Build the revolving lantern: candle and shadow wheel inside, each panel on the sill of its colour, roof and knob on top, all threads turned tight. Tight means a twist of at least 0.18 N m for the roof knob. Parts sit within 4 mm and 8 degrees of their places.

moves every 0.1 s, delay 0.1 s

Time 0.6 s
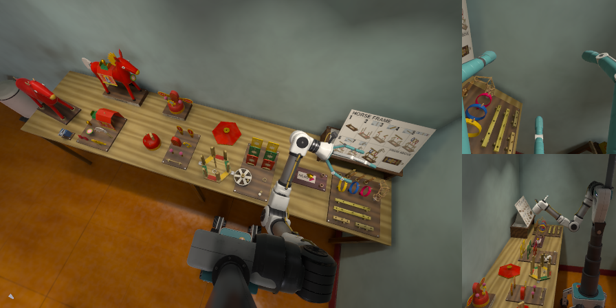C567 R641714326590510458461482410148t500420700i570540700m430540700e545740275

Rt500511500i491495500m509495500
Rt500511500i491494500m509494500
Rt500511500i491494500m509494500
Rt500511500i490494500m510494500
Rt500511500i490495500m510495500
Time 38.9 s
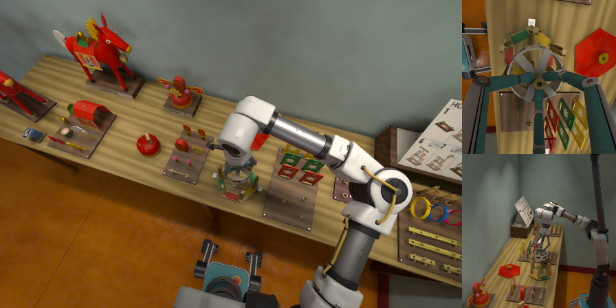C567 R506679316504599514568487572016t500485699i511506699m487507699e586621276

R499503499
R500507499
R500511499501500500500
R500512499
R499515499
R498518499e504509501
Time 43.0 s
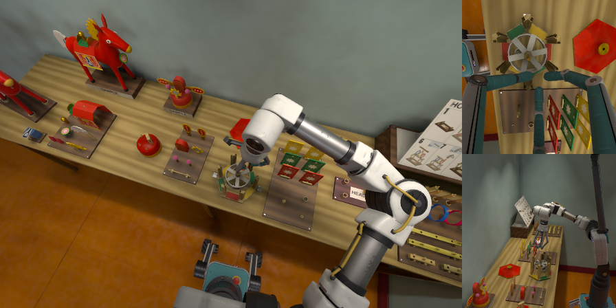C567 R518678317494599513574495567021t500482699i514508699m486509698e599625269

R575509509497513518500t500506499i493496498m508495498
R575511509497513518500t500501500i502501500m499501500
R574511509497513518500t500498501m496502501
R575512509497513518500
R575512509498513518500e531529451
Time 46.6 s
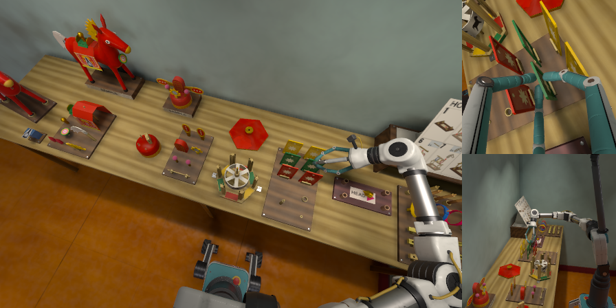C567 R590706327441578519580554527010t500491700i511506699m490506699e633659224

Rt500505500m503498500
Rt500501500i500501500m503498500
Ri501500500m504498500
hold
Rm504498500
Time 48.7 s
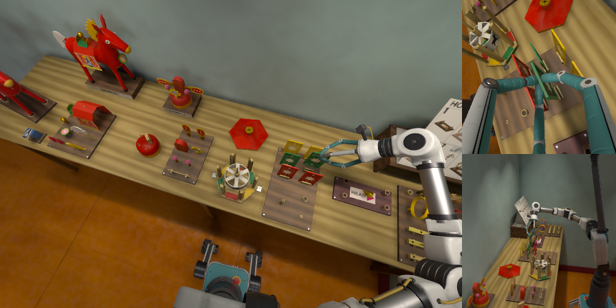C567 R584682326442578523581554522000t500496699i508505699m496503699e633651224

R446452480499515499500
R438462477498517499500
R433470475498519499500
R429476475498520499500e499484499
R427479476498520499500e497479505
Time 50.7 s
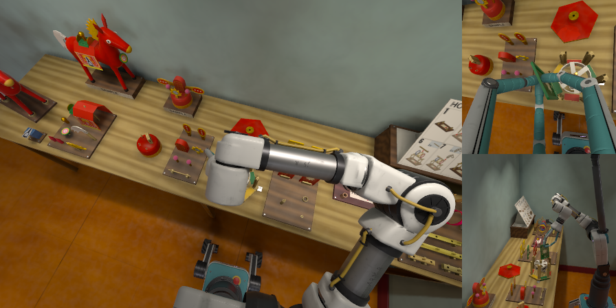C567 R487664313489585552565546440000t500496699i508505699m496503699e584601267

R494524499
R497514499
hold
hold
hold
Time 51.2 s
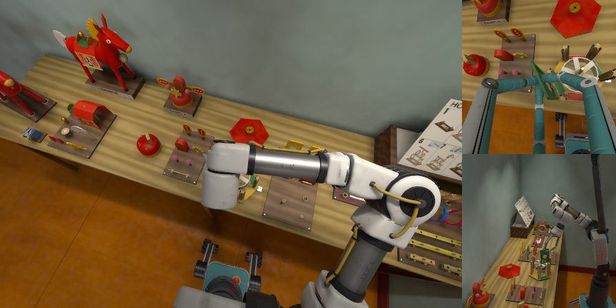C567 R486670313489585552564546439000t500496699i508505699m496503699e582603269

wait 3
R501500500500500499500
R504502501500500498500
R504503502
R502505502
R500505502
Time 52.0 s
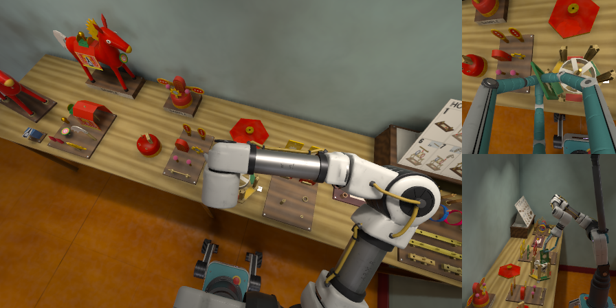C567 R487671313490585552565545439000t500496699i508505699m496503699e582604270

R499505501
R498506501
R498507501
R498508501
R499509500
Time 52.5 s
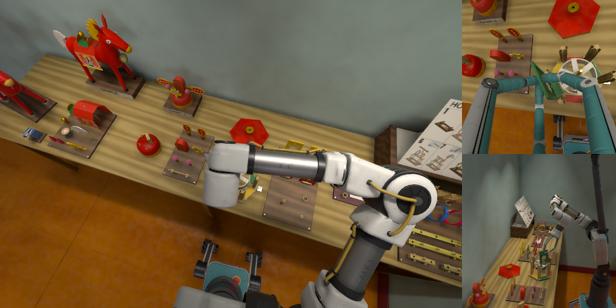C567 R487674314490585552565545439000t500496699i508505699m496503699e582605271

R500512497503501500500
R500514492506501501500
R501517489508500502500
R501519489508500502500
R500526492e500505503
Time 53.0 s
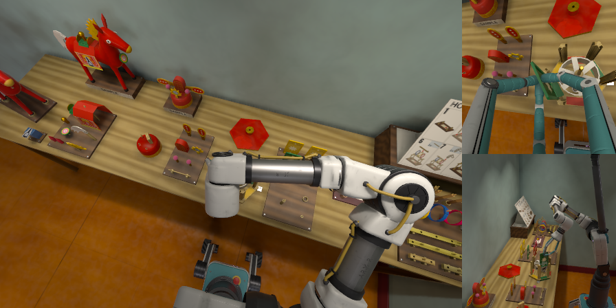C567 R487680312490581558564550442000t500496699i508505699m496503699e582606271

R499533495e498511508
R499540498501500500500e495515511
R499543499
R499543499
R499540499
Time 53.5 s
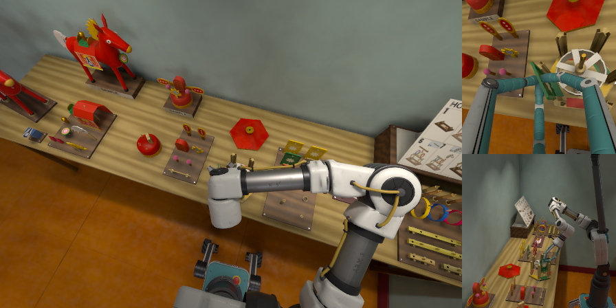C567 R488695312489579560563552443000t500496699i508505699m496503699e580611275

R499532498
R499524499
R499517499
R499513499
hold
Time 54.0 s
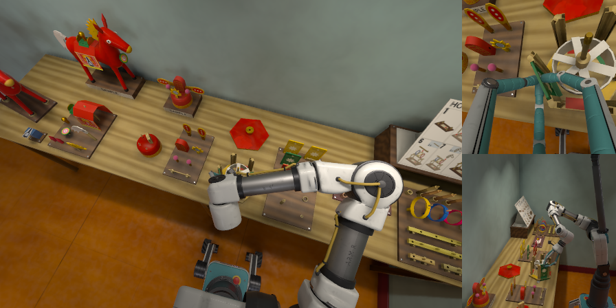C567 R488705312489579560563552443000t500496699i508505699m496503699e578617279

hold
hold
hold
Rt500514494i482490492m518489491
Rt500503497i491495496m506496496
Rt500490500i503502500m493503500
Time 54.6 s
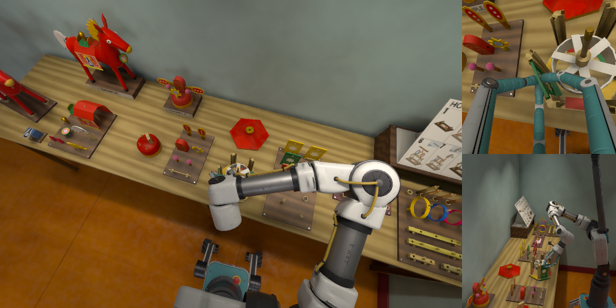C567 R488706312489579560563552443000t500495698i509504698m496502699e578617279

Rt500487501i507505501m489506501
Rt500488502i507506502m490507502
Ri505504501
Rt500499500i502501500
Ri500499500
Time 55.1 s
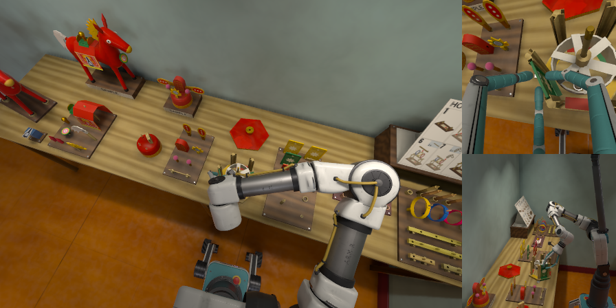C567 R488706312489579560563552443023t500482700i516510699m485509700e578618279

R499496499
R499489499
R499477500e506486491
R501464500501499500500
R507452500500497500500t500499500m499500500
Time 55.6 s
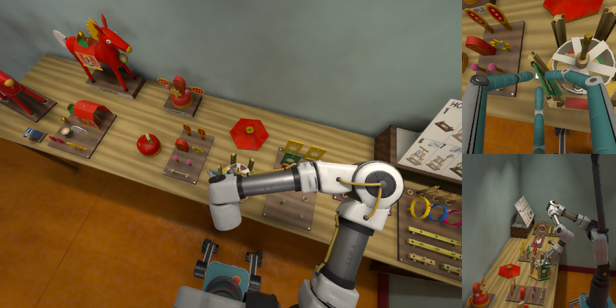C567 R488701311489579560564552443022t500482699i516509700m485509700e579614277

R516444500500494500500
R528445501500490500500
R541454502500486501500
R553469503501482501500e586524442
R563484504501478501500
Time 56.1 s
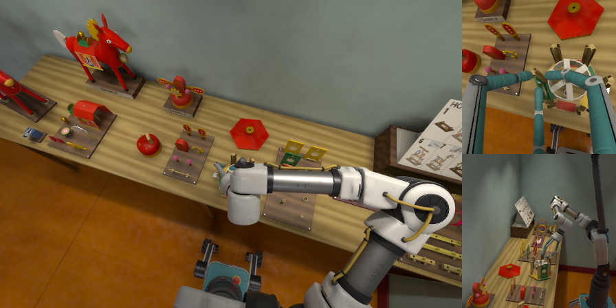C567 R499682312480579558571552452024t500481699i516509700m484509700e601612262

R569495506501476501500
R571502509501475501500
R571506513501475501500
R570507517501474501500
R569508522501474500500
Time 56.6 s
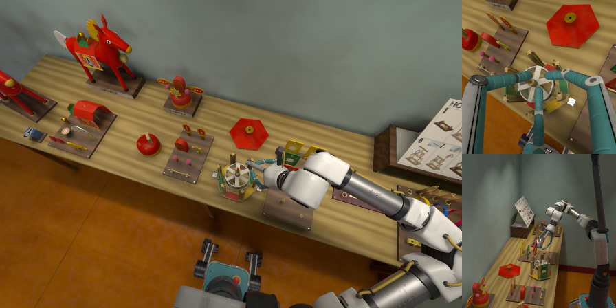C567 R524682316461579548581554478024t500481699i516509700m484509700e628634235

R568508526502474500500e520537462
R566509530502474501500e512530477
R565509533502474501500e505524493
R563511536501474501500e500521506
R559514536502475501500
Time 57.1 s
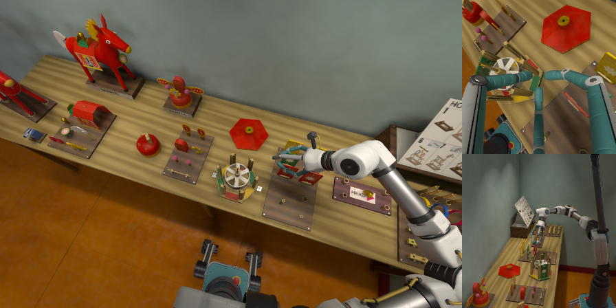C567 R550686326446578532583555507024t500481699i516509700m484509700e632645226

R551518531502478501500
R539523524502483500500
R527523517501488500500
R515521509
R507515504
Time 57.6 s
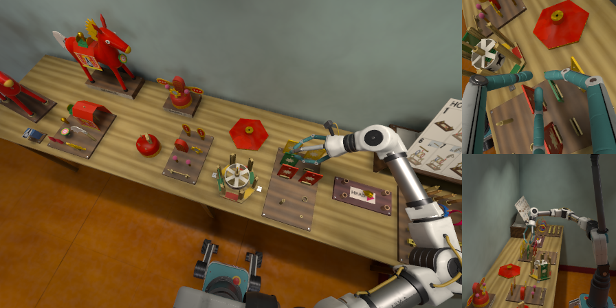C567 R565694335439576520579556526024t500481699i516509700m484509700e629651233

hold
hold
hold
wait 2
R498504499
R498511499
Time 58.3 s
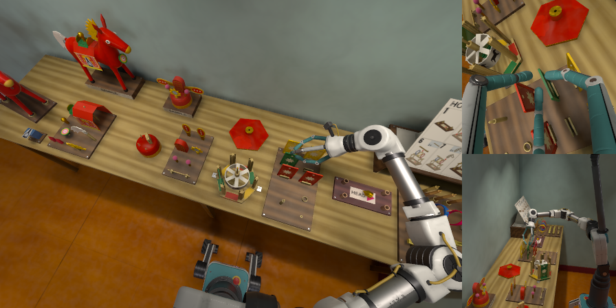C567 R566697335439577520579556527024t500481699i516509700m484509700e629652234

R499518499
R499522500
R499520500
R499516499
R499509499
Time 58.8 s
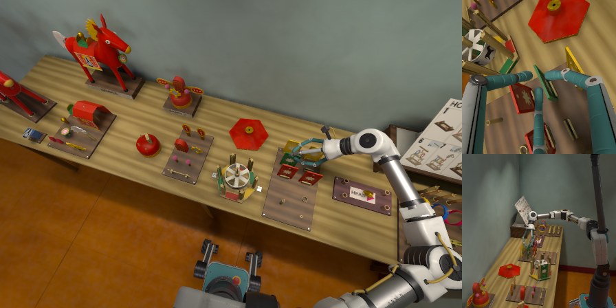C567 R566704335439577520579556527024t500481699i516509700m484509700e630655233

hold
hold
Rt500502500i497499500m503499500
Rt500504500i495498500m505497500
Rt500504500i495498500
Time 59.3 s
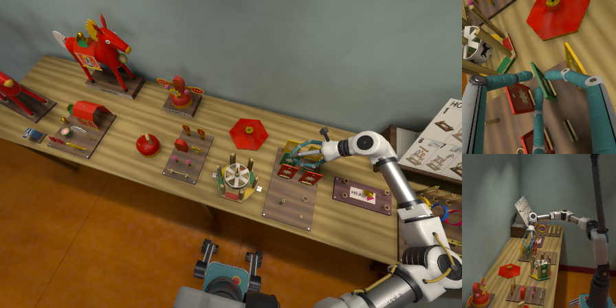C567 R566706335439577520579556527021t500482699i514508700m485508700e630655233

Rt500504500i495497500m505497500
Rt500504500i496497500m505497500
Rt500504500i496497500m505497500
Rt500504500i495497500m505497500
Rt500504500i499500499m501500499
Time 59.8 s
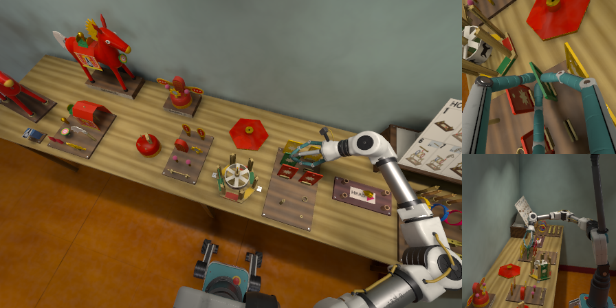C567 R566706335439577520579556527007t500489699i509504700m492504700e630655233

Rt500505500
Rt500501500i497499499m503499499
Rt500505498i488492496m512494496
Rt500511495i479487491m520489492
Rt500517492i474485487m524488488
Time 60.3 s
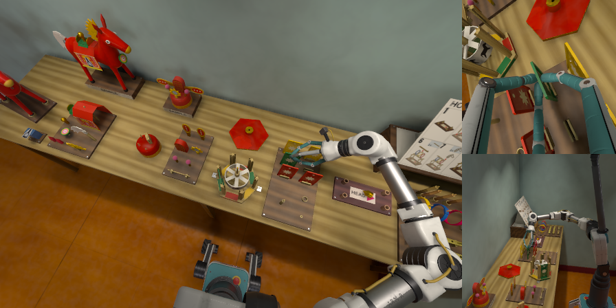C567 R566706335439577520579556527002t500492699i508504700m494502699e630655233

Rm522490490
Rt500515494m522491490
Ri476486489
Rm523491490
hold
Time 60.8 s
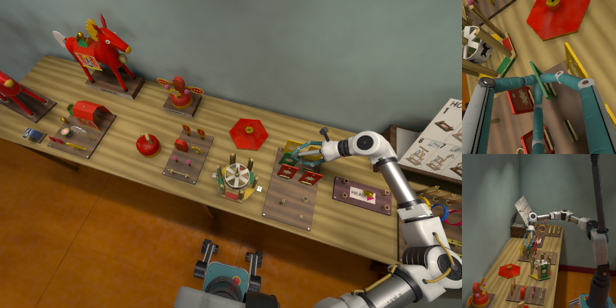C567 R566706335439577520579556527000t500494698i507504700m495501699e630655233

hold
R498492499
R498485499
R498475499i476485488m523492489e500490500
R497469499500501500500
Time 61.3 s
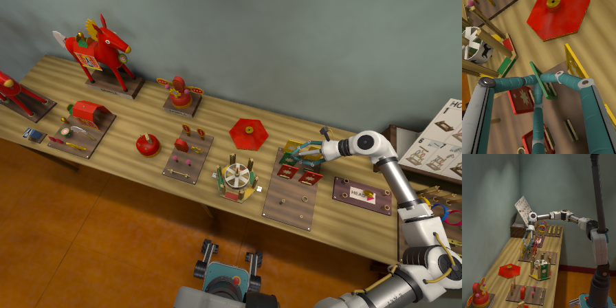C567 R566704335439577520579556527000t500494698i507504700m496501699e630655233

R491462498501505500500
R482458498501509500500
R472458497501514501500m524493489
R464462496501519501500
R459468495502522502500t500515494i475486488m522488489
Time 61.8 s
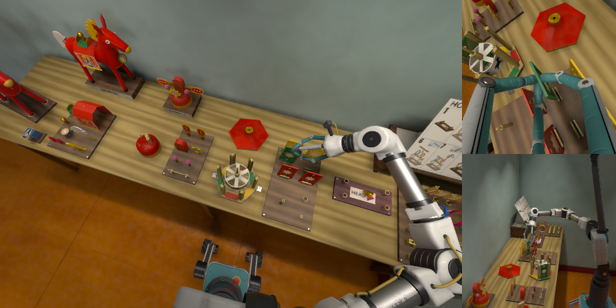C567 R560689335441576527581556519000t500494698i508504700m496501699e630648231

R456472494502524502500
R456475492502524502500e501481493
R456477490502524503500e499478496
R457477486502524503500
R459478482502524502500
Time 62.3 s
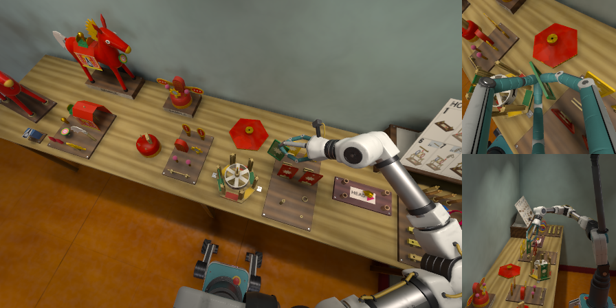C567 R546680334450575544582557497000t500494698i507504700m495501699e631642229

R460477478502525502500
R462478475502525502500
R463478472502525502500
R464479470502525502500
R467482471502523502500
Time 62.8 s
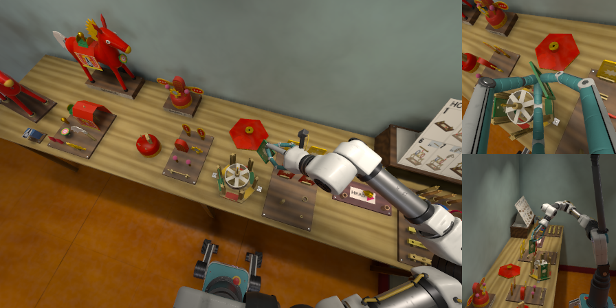C567 R531671327468572562574560470000t500494698i507504700m495501699e626626233

R471487473502521502500
R476494478501518501500e480468517
R481501482501514501500
R487507488501510501500
R492510492
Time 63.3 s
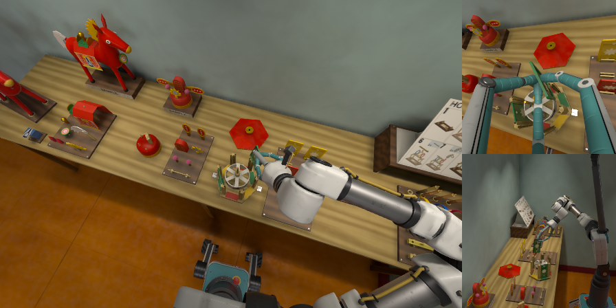C567 R522667318483570570564562454000t500494698i507504700m495501699e618614241

R496508496500503500500
hold
hold
hold
Ri476486488m523490489
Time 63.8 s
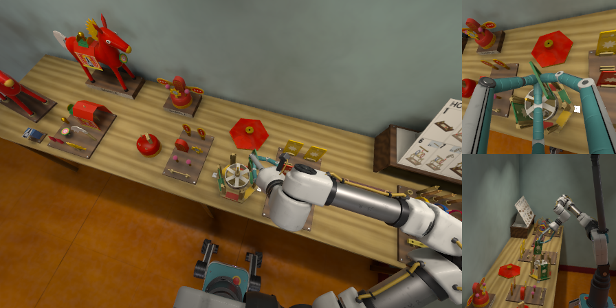C567 R522670317486569571561562451000t500494698i507504700m495501699e617613242

hold
hold
R499499499499501498500
R500500500498501496500
R501500500497502494500
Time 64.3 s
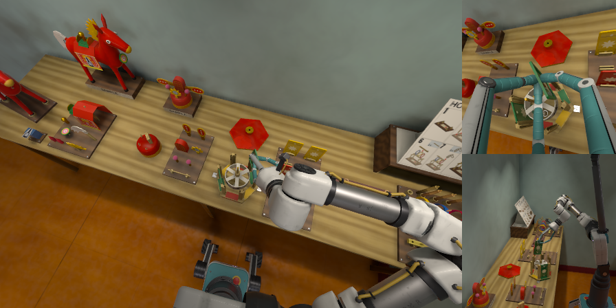C567 R522670317487570570562561450000t500494698i507504700m496501699e616613243

R501500500497502494500
R501501499498502495500
R501502499
R500503499
R500504498
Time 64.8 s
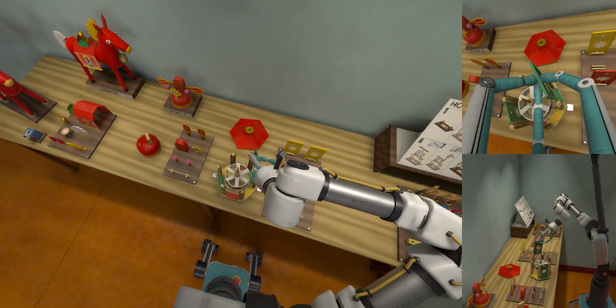C567 R523671317493573568564556448000t500494698i507504700m496501699e613611245

R499504498500500499500
R499505497
R499505497
R499506497
R499507497
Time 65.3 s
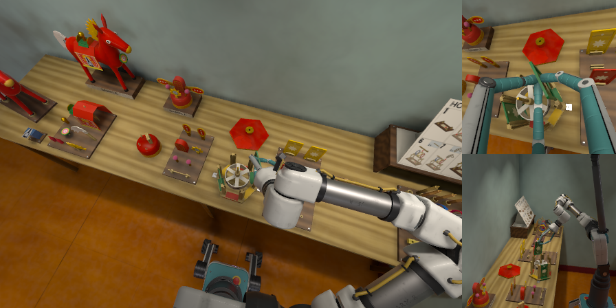C567 R523673316493573568565555448000t500494698i507504700m496501699e613611246

R499509498499500500500
R498510502496500499500
R497512507493500499500e496504508
R496514509492500498500
R496517509492500498500
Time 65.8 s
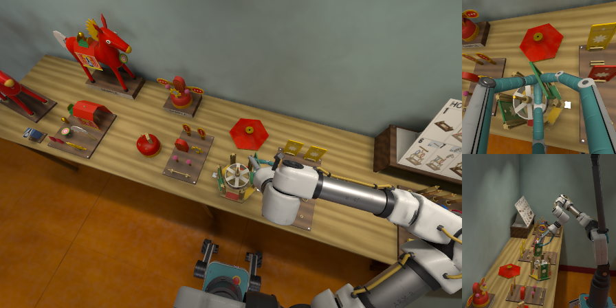C567 R523679318494577564565552444000t500494698i507504700m496501699e612613249

R497524506
R499532503
R499539500
R499543499e501519510
R498543499e499518511
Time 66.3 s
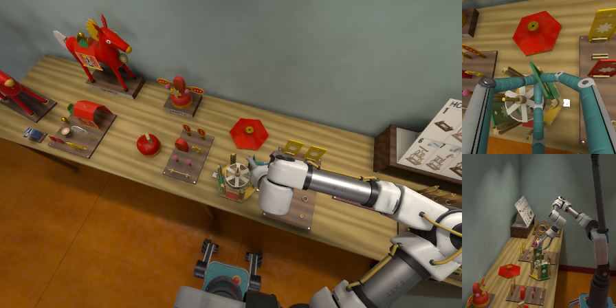C567 R523692319495580560566548442000t500494698i507504700m496501699e611618254

R498539499
R498532499
R499524499
R499517499
R499512499
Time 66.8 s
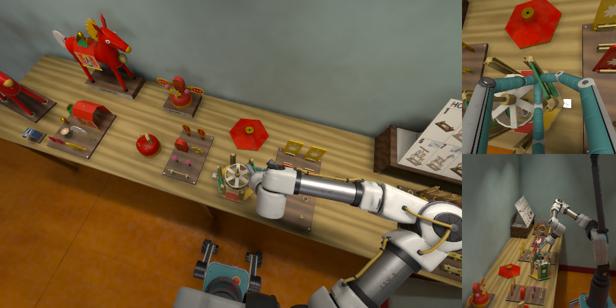C567 R523704318495580560566548442000t500494698i507504700m496501699e610623257

R499507499
hold
hold
hold
Rt500508497i488493495m512495495
Rt500501500i500500501m500500501
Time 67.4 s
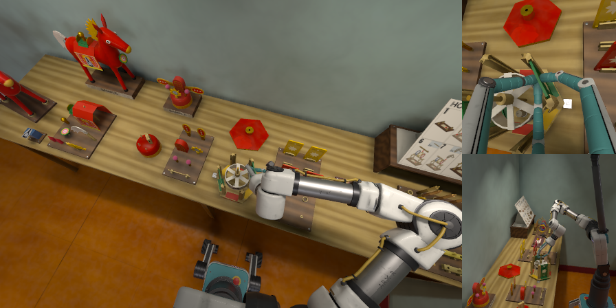C567 R523705319495579561566548442000t500493698i508503700m496501699e610624258

Rt500499500i501501500m499501500
Rt500499500i501501500m499501500
Rt500498499i501501499m498501499
Rt500498500i501501500m498502500
Rt500491500i506505499m490507500
